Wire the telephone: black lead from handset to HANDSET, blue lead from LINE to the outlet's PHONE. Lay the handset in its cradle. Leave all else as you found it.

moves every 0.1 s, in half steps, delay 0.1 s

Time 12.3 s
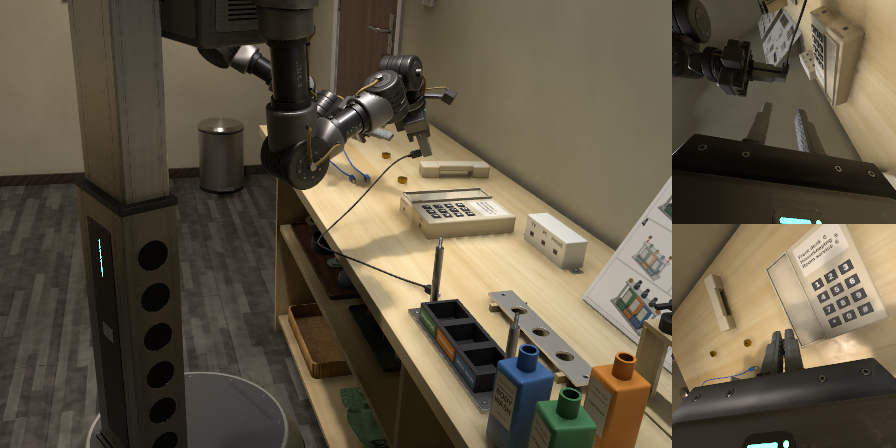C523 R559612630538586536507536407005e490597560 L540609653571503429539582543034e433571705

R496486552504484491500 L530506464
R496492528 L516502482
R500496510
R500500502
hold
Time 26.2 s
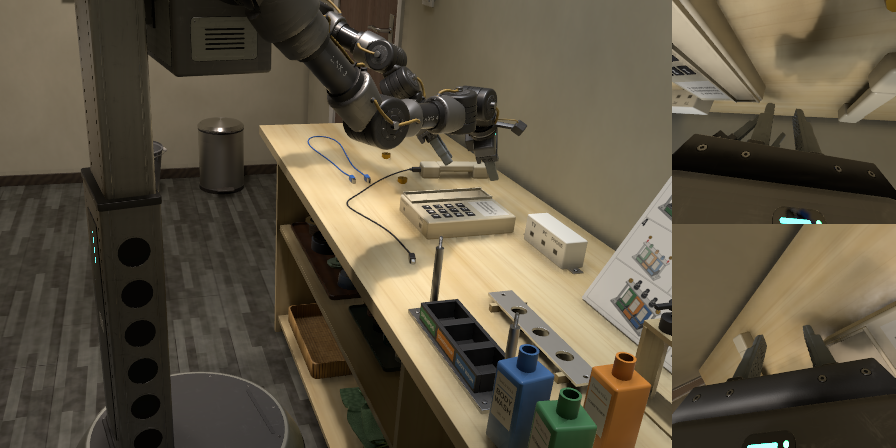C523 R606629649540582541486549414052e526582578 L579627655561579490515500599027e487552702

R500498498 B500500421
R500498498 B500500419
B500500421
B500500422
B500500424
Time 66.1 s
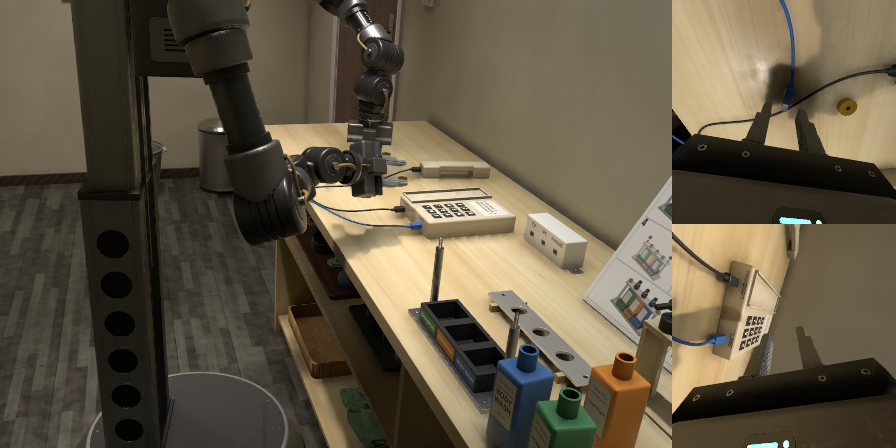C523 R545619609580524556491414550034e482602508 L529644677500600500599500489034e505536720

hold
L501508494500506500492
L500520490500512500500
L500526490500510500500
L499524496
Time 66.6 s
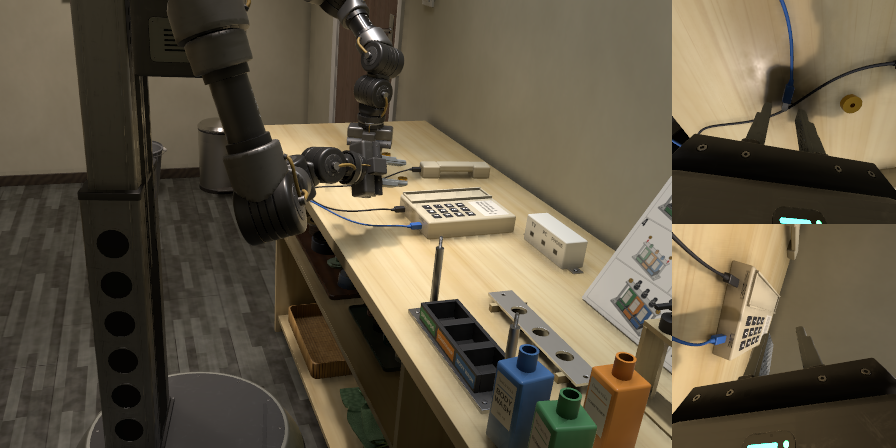C523 R545619609580524556491414550034e482602508 L529646676500600500599500485028e506538719

L498516500
hold
hold
L500498500500500500474
hold
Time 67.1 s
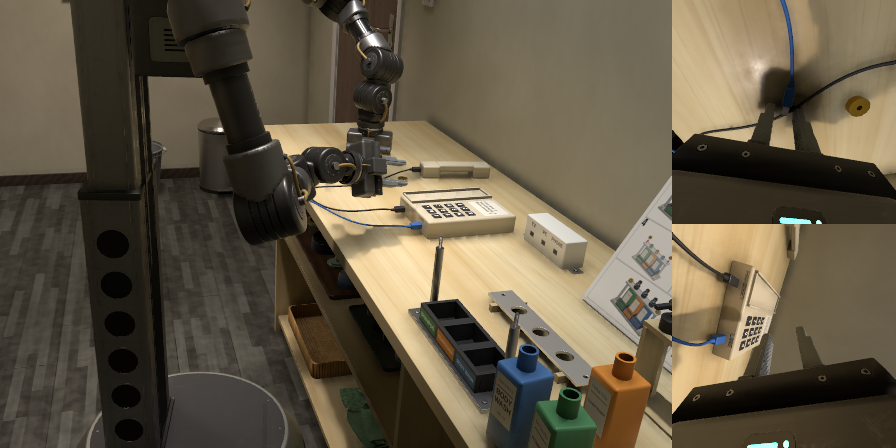C523 R545619609580524556491414550034e482602508 L529649676500600500599500484019e506540718

hold
hold
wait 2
L501476496
L503452489500498500500
L514436466493480504500
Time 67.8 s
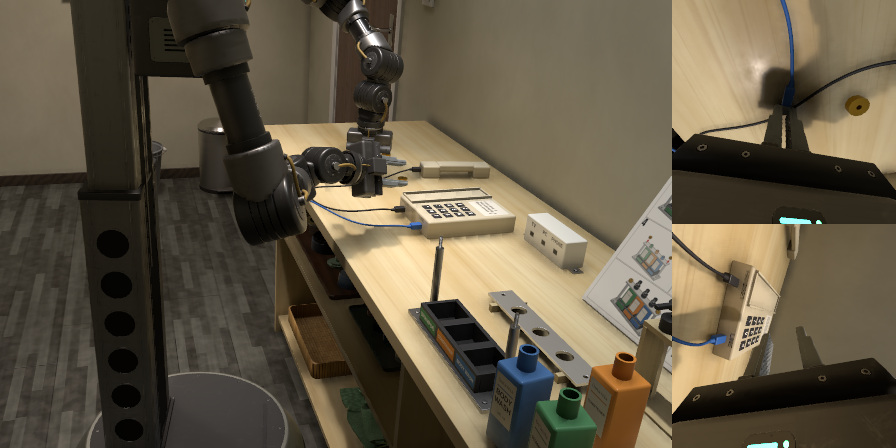C523 R545619609580524556491414550034e482602508 L529647676500600500599500484007e506539718

L523438441486460510500
L535448413480442513500e530484470
L541462396477434516500
L546468386475428516500
L546470386475426516500
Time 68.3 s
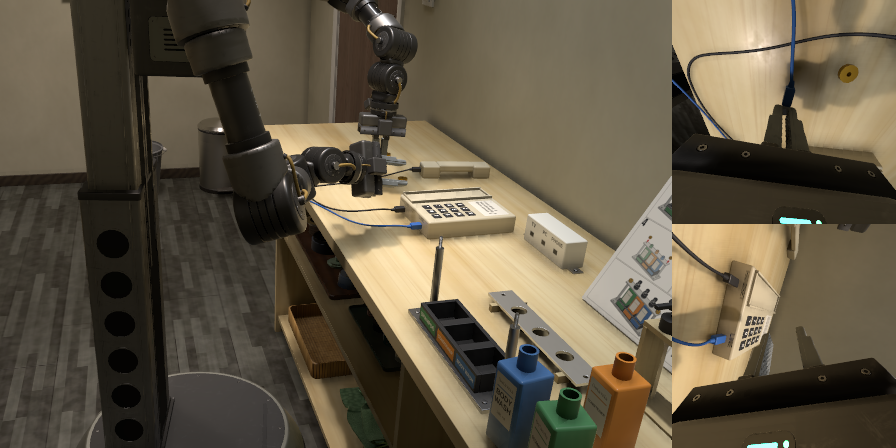C523 R545619609580524556491414550034e482602508 L535634660495599487598507518007e511534714

L547470388475426516500
L546470386475428516500
L549468387475428514500e514524466
L549468389475428514500e512524466
L547470396477432514500e510526467
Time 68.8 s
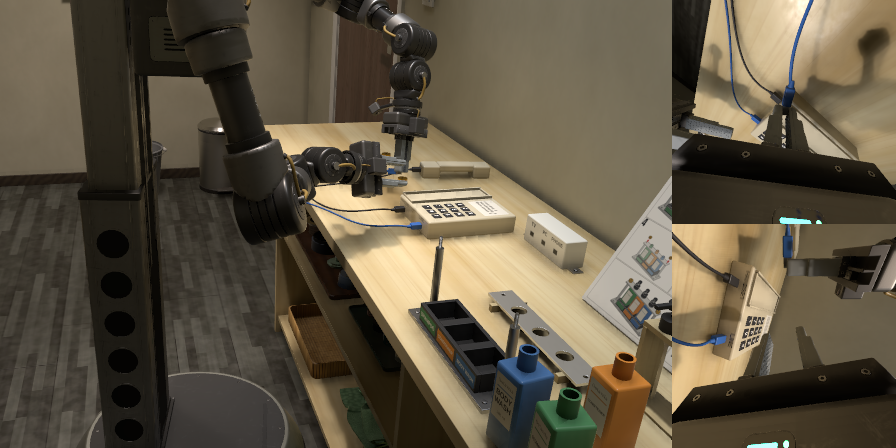C523 R545619609580524556491414550034e482602508 L547627632497593464568528568007e516540704

L540476410478440511500e509528467
L531480433483454508500e505522476
L522486454489468507500
L513492476495484503500
L504498491498494500500
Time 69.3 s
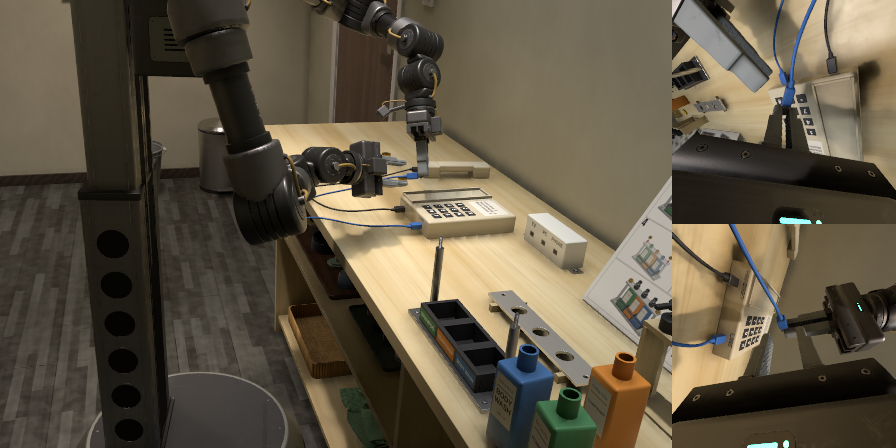C523 R545619609580524556491414550034e482602508 L556621612508587451528545585007e518545697

hold
hold
hold
hold
hold
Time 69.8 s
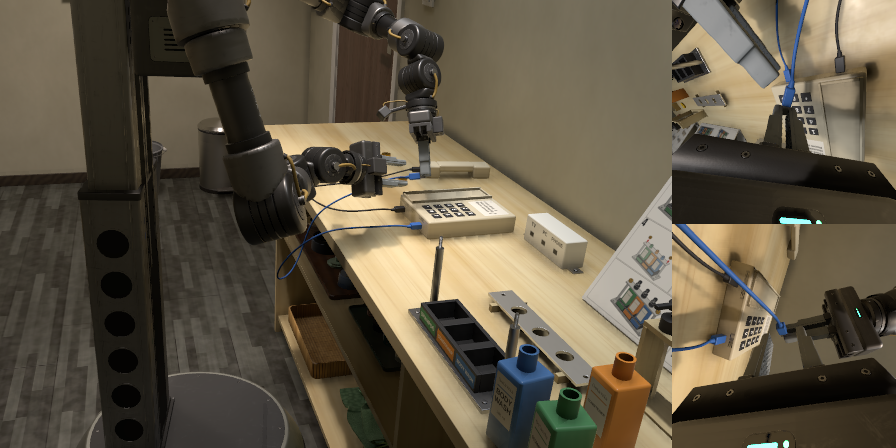C523 R545619609580524556491414550034e482602508 L557621611509586450526546585007e518546696

hold
hold
hold
hold
R514506509
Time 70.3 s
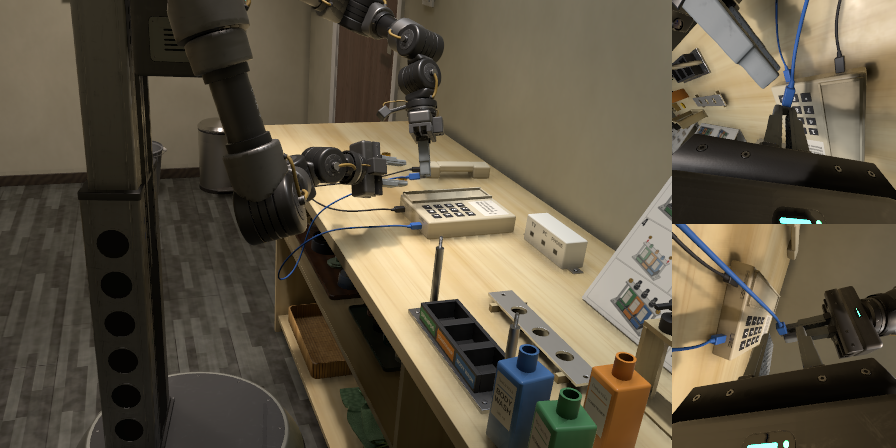C523 R545619609580524556491414550034e482602508 L557621611509586450526546585007e518546696

R527512518500498498500
R534514523499498496500
R531514519
R519508512
hold
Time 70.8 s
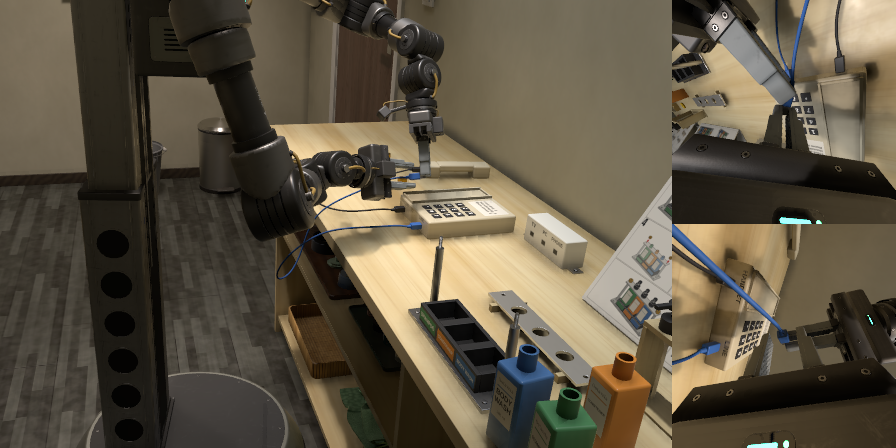C523 R550622613580522556489414550034e485601512 L557621611509586450526546585007e518546696

hold
R500498500500500500466
hold
hold
hold
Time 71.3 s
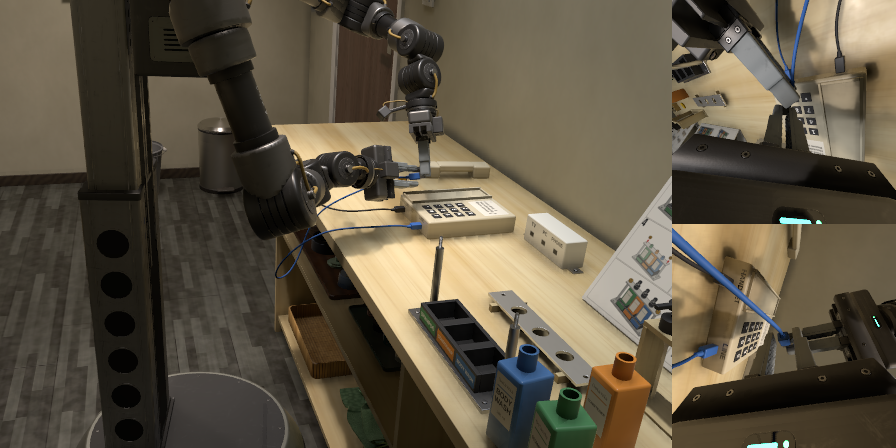C523 R551622614580522556489414550017e485601513 L557621611509586450526546585007e518546696

hold
hold
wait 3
R500500498 L501500498500500500517
R501500498
hold
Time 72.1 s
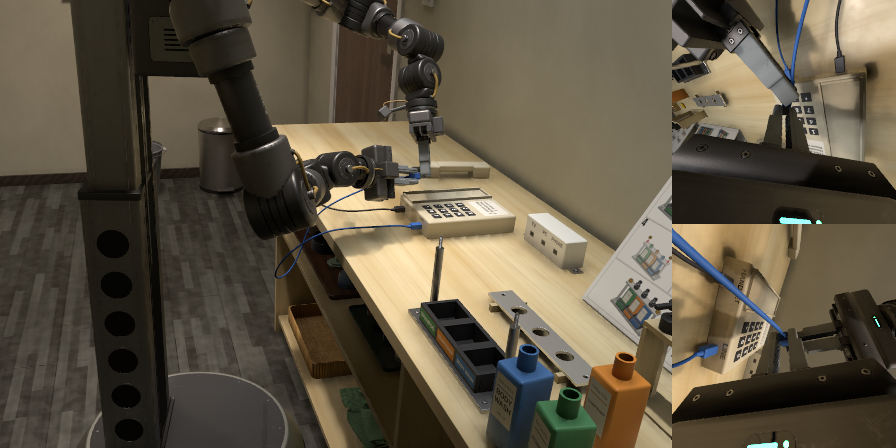C523 R551622614580523556489414550013e485601513 L557621611509586450526546585012e519546696

hold
hold
L500496502
L507478511
L511458520
L511452522
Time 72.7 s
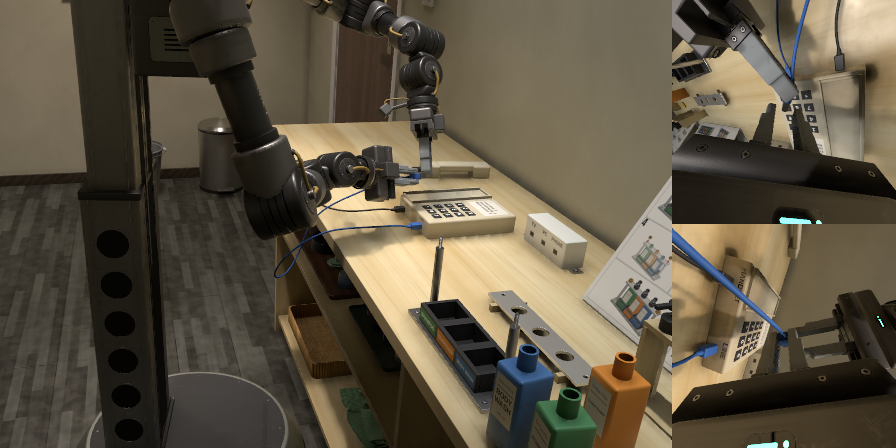C523 R552622613580523556489414550013e486601513 L558618612509586450526546585024e519545697

R503500497498498500500 L509460518
R521504483488496501500 L505478511
R543508465476494504500
R570512442462490505500e574452441
R587516425450486508500e592432430
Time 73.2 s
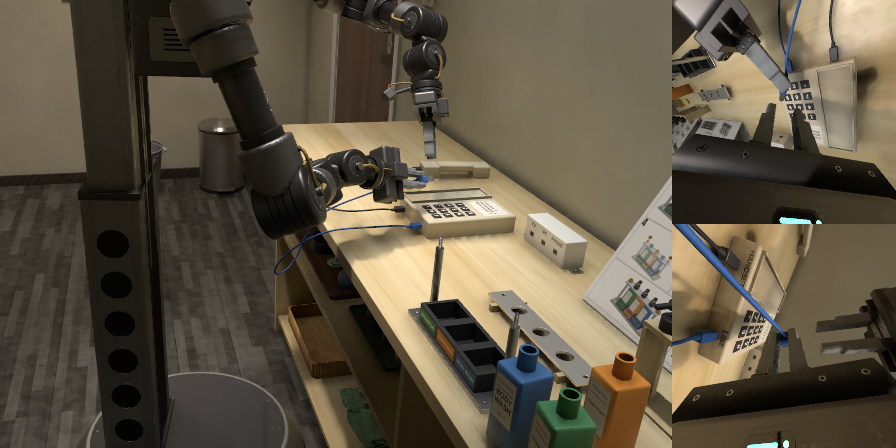C523 R557623609578529556488420559013e489599509 L559611616509586450526546585024e519540700

R599516416445484509500e595420432
R601516414443484510500e585418444
R600514412443484510500e581418460
R600514410443486510500e575422478
R599516408443486510500e571426497
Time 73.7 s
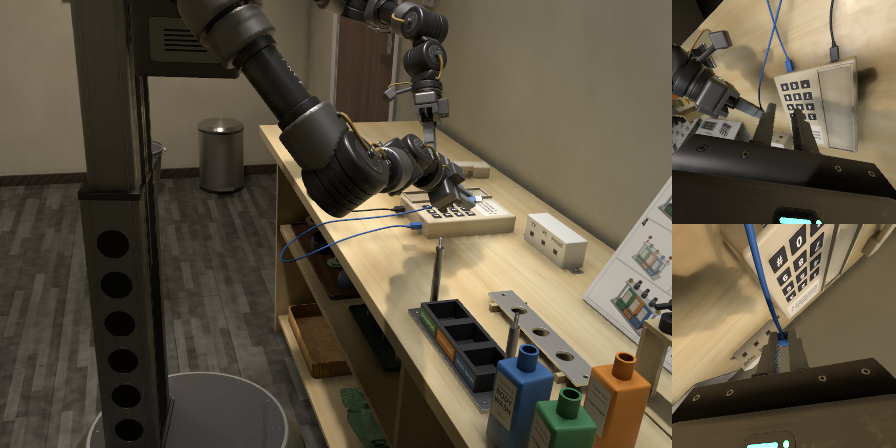C523 R581627589569557545482453587013e510582496 L559612615509586450526546585024e519540700

R596516411443484510500e567432513
R591512416447486509500e561438524
R579510427455488509500
R559506445465492507500
R542504461474494504500
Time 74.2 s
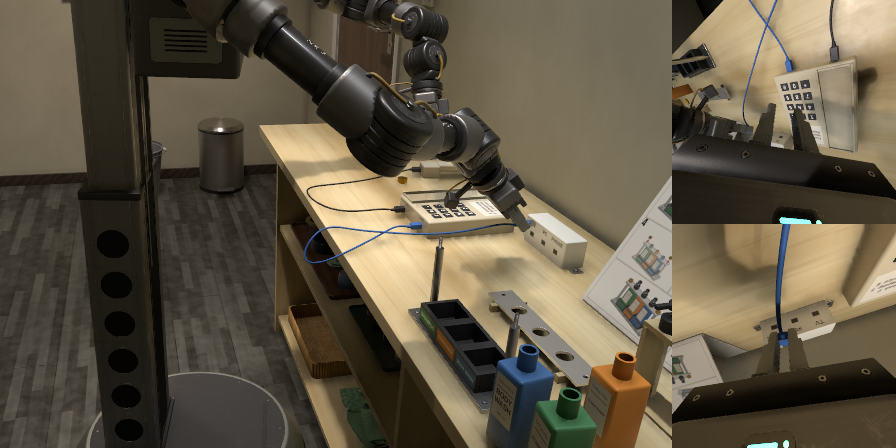C523 R603631569560576523473492596013e525566498 L559612615509586450526546585024e519540700

R520502481486496501500
hold
hold
hold
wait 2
R495524505
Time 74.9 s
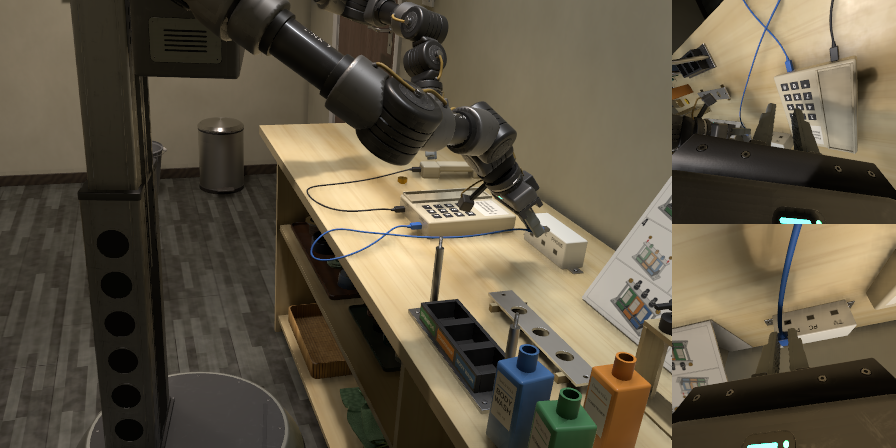C523 R607631565559579518471500596013e529562502 L559612615509586450526546585024e519540700

R492550510
R489566513
R493562512500502500500
R500546508
R508526506
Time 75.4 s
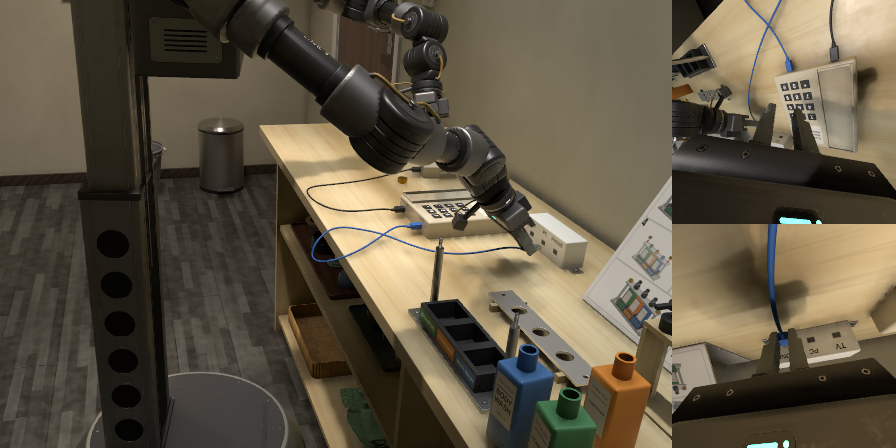C523 R606643568559579517472500596013e527567506 L559612615509586450526546585024e519540700

R509508502
Re505494505
hold
hold
hold
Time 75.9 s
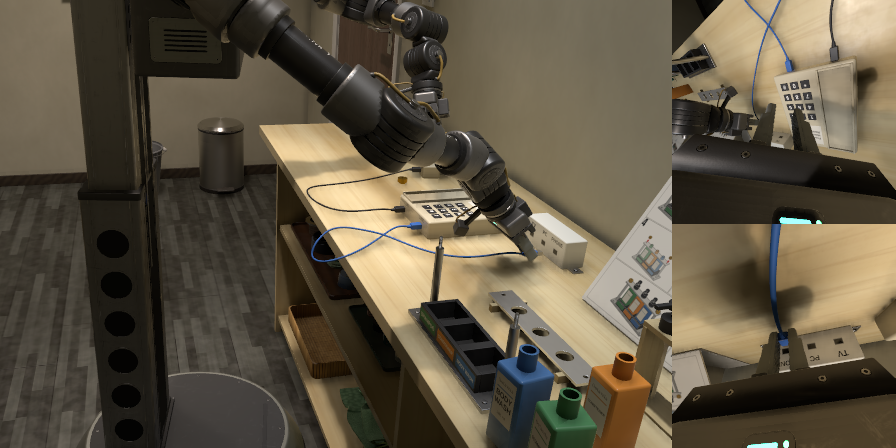C523 R607645568559579517472500596013e527568509 L559612615509586450526546585024e519540700

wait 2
R514500499
R526498498
R529496499
R523496501
R519498504
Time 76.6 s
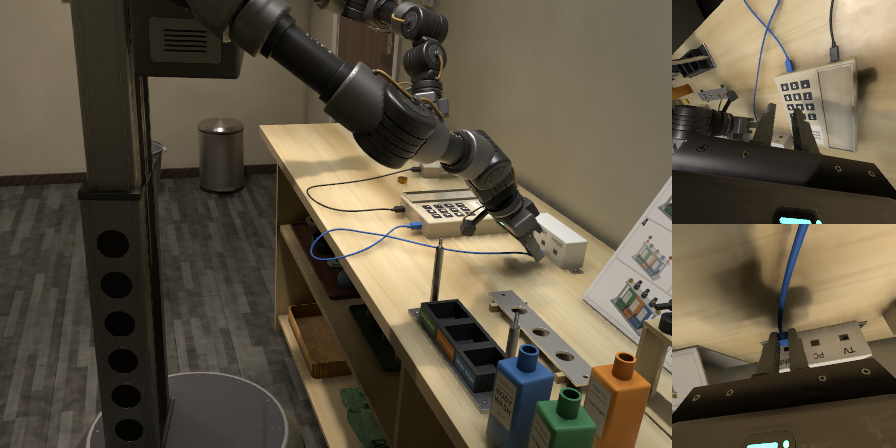C523 R611645568559579517472500596013e529567512 L559612615509586450526546585024e519540700

R517498502
R515500504
R513500503
R509500502
R506500501
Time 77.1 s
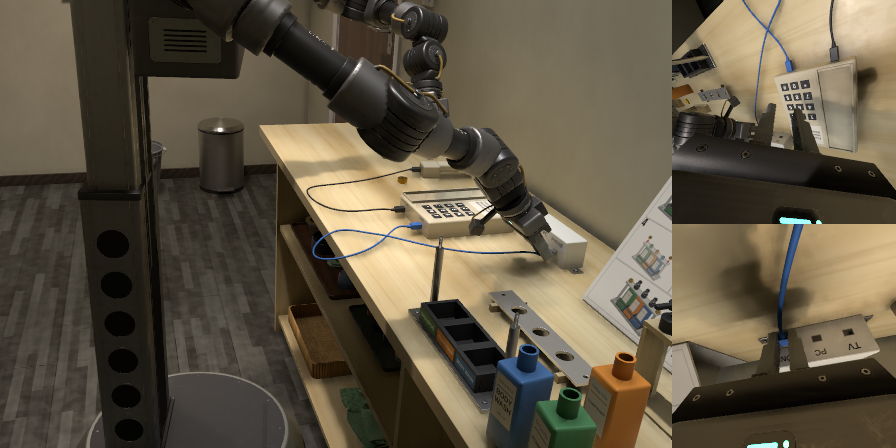C523 R615645569559579517472500596013e530566517 L559611615509586450526546585024e519540700

hold
hold
R511500502
R515500503
R517500504
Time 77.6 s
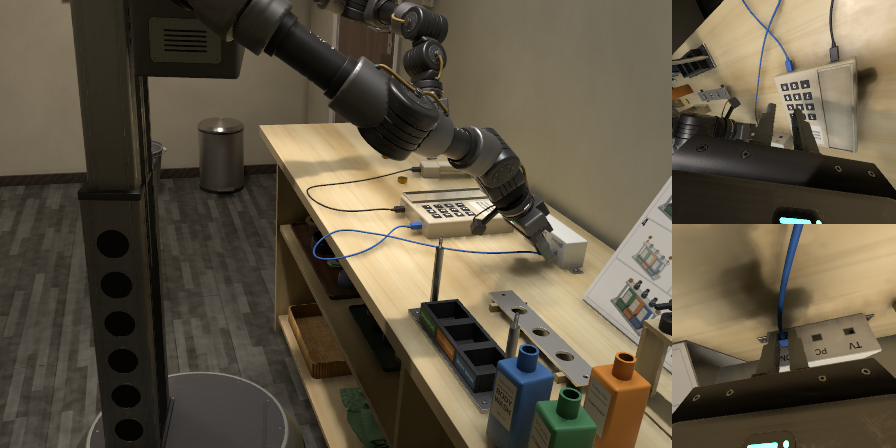C523 R616645569559579517472500596013e530566518 L559612615509586450526546585024e519540700

R522500505
hold
hold
hold
R509500502 L502502501
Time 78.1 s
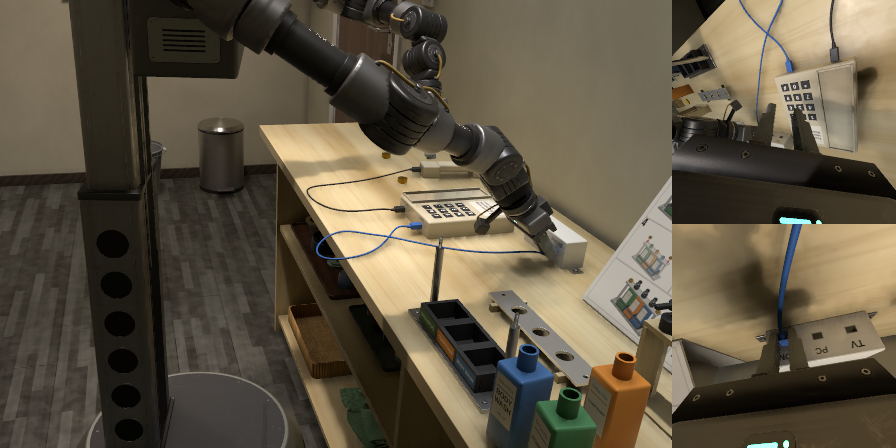C523 R617645570558579517472500596013e531565521 L559611615510586450526546585024e519540700

R502500501500500498514
R502500500
R500500498 L502500500
hold
hold
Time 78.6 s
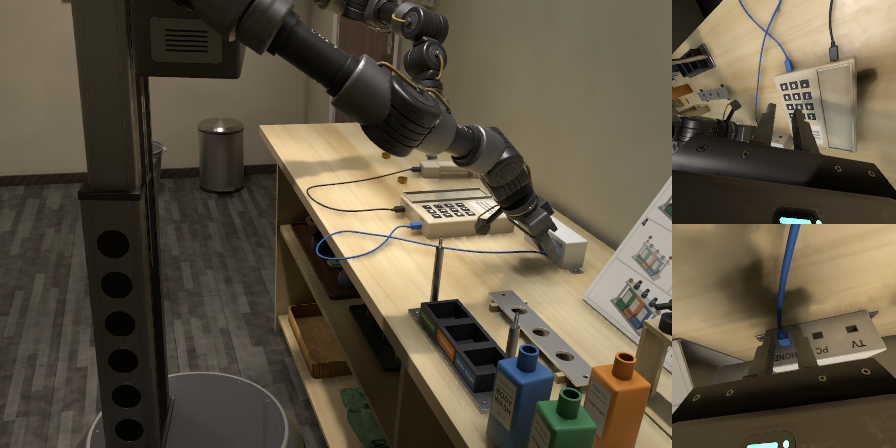C523 R617645570559579517472500596027e531565521 L560612616509586450526546585024e519540700

hold
hold
hold
R491480498 L508506525504496499532
R480458495 L517512552508492500500
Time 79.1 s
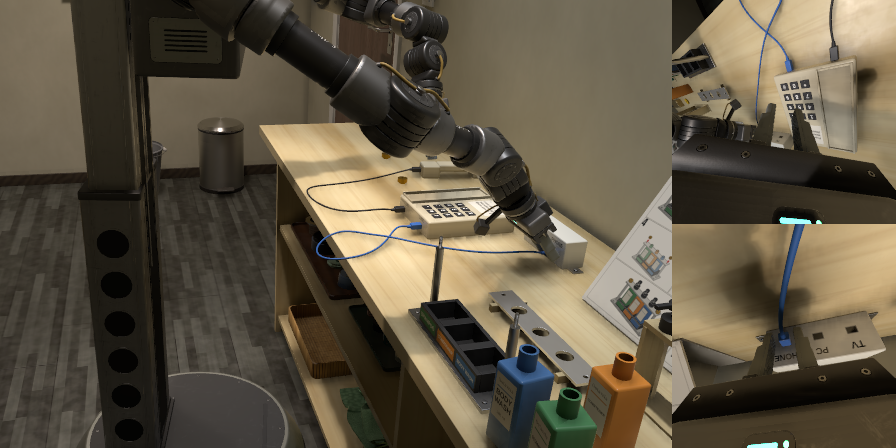C523 R617645570559579517472500596027e531565520 L560612616509586450526546585024e519540700

R473436490e501480436 L527518584514488499500
R470428489e503474436 L534520605518486500500
R472422470 L539522618520484499500
R473424447 L540524624520482499500e487482530
R476442428 L540524624520482499500e488482526
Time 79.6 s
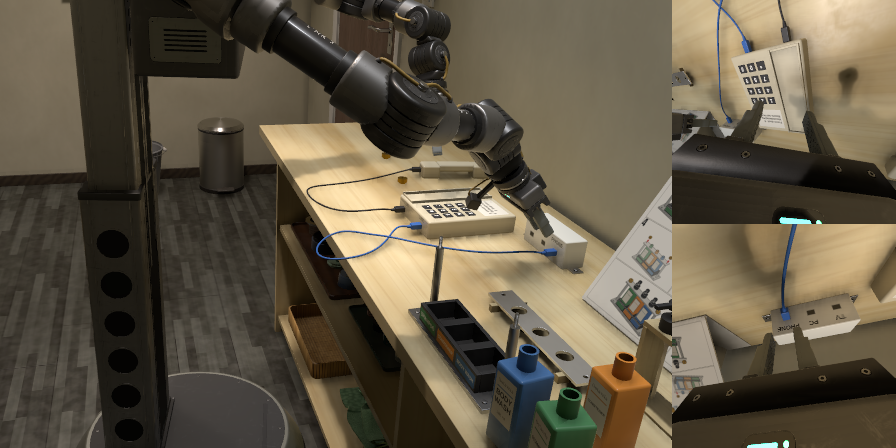C523 R610628565559579517472501596027e531561505 L567616639514592464516534593056e516538706

R479464423 L540524622520482499500e489484521
R486482433 L540524622522482499500e491490514
R491490453 L540524622522482497500e496492509
R496494476 L540524624522482499500
L538524624520482499500
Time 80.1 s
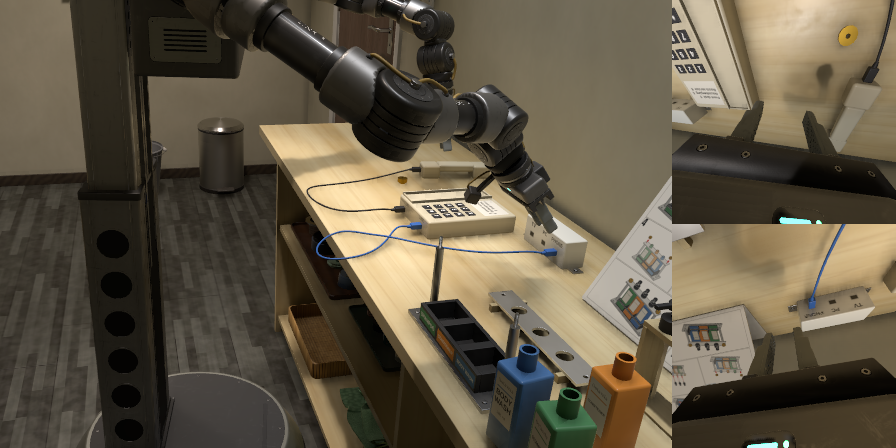C523 R607621550559579517472500596027e527557489 L577622669520597483502517598056e514535710

L540524622520482499500
L538526614520484499500
L534536590518488498500
L531546567514490499500
L523548538
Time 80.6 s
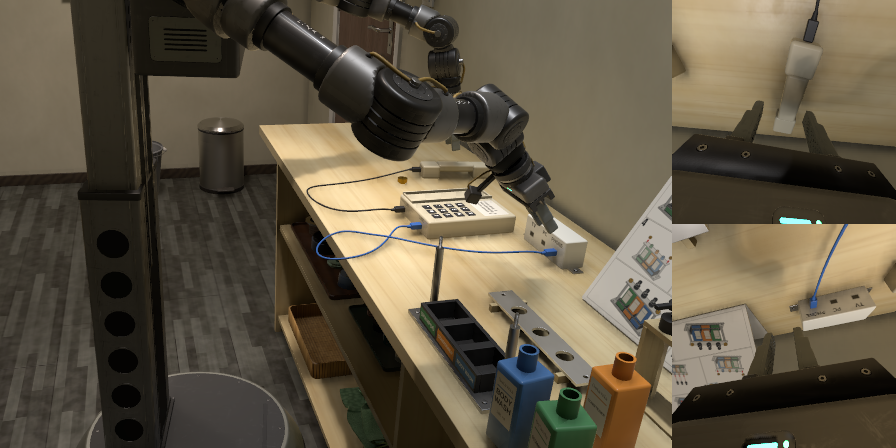C523 R607621550559579517472500596027e527556488 L585630696521598500489502599056e516536707

L516540517
L507526504
hold
hold
L500500498
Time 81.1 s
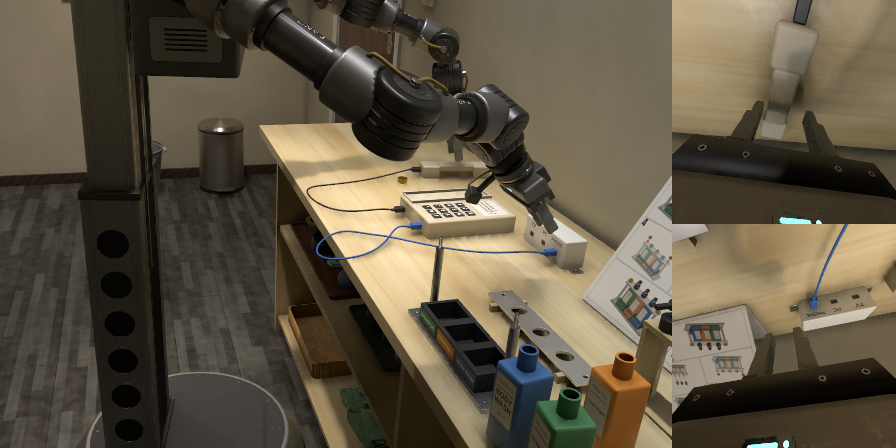C523 R607621550559579517472500596027e527556488 L588636700521598503487500599056e519541699

hold
hold
L502518493
L502536489
L502546489
L501540496
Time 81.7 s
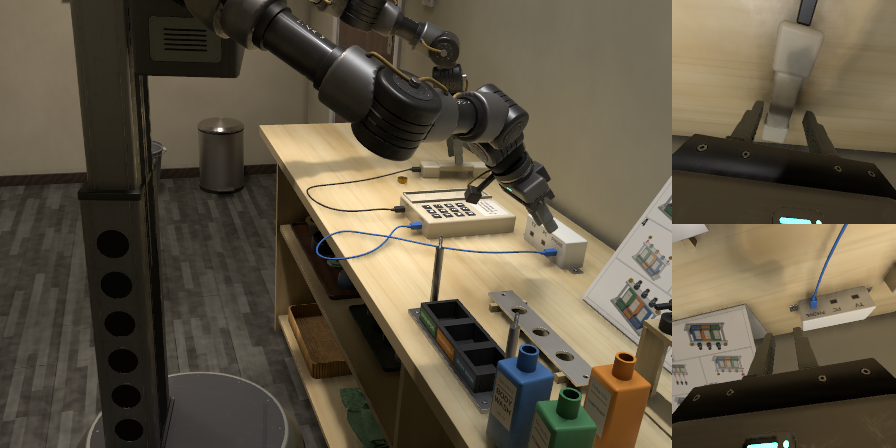C523 R607621550559579517472500596027e527556488 L588640699521598503487500599056e519544696

L500526500
hold
L500500500
L500500498500500500460
L500500500500500500460
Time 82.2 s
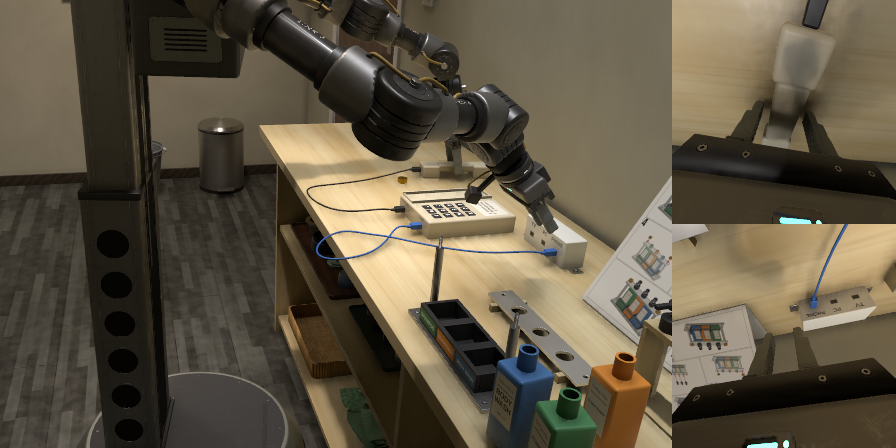C523 R607621550559579517472500596027e527556488 L589645698521598503487500599056e520548691

L500500500500500500460
L500500500500500500460
L500498500500500500464
hold
hold
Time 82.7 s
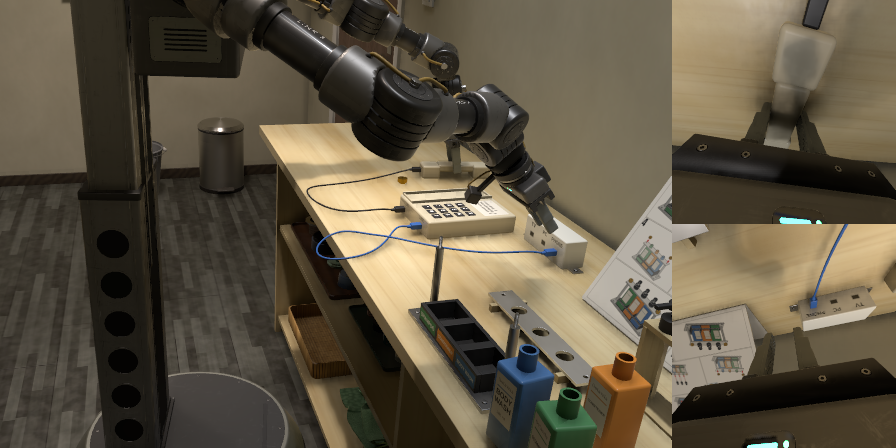C523 R607621550559579517472500596027e527556488 L589645698521598503487500599035e520548691

hold
L500470500
L499438496e490452554
L496406483e488430569
L488398460500498500500e489430558
L482422424500494500500e498456527
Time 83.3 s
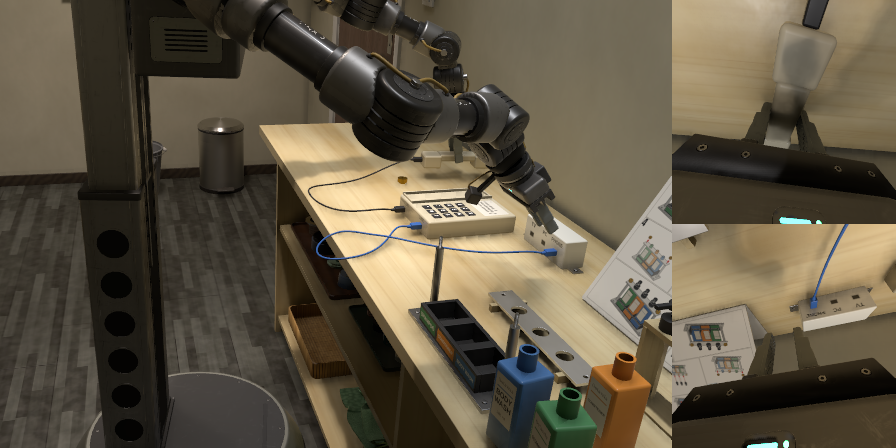C523 R607621550559579517472500596027e527556488 L589636697521598503487500599035e519540700

L476458391498492500500e509482496
L470486369499490502500
R500502498 L471494363500490502500
L470498365500492500500
L470498365500492500500
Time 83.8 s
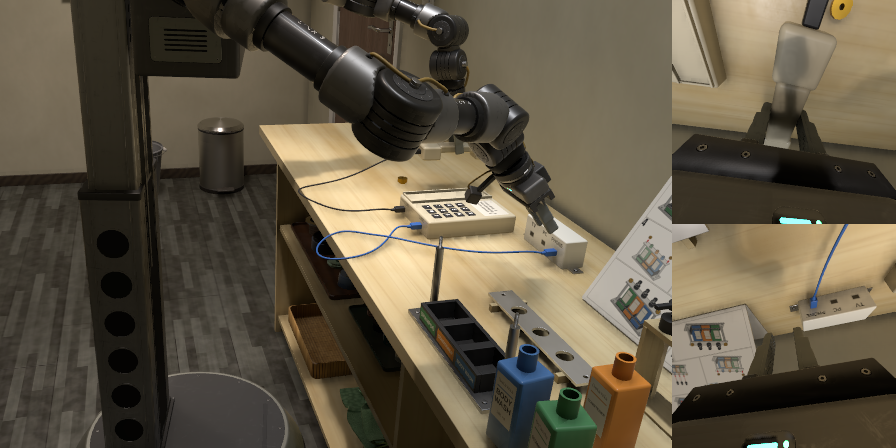C523 R607621550559579517472500596027e527556488 L583625672521598505480500598035e521535699

L470498367498492500500e528512427
L473498371498492500500e528508419
L475502389500492500500
L478510411500492502500
L486522442
